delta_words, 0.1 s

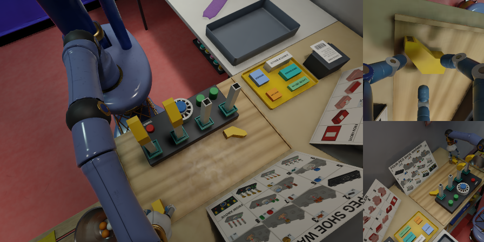R -116 657 -59, -11 97 20, -15 -21 97, 54, tips 0 -35 147, 30 17 146, -31 18 146. Base. Camera 726, -6 92 40, 100 6 0

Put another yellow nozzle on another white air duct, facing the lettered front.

R down 4 near 1 tipaway 0i499499500
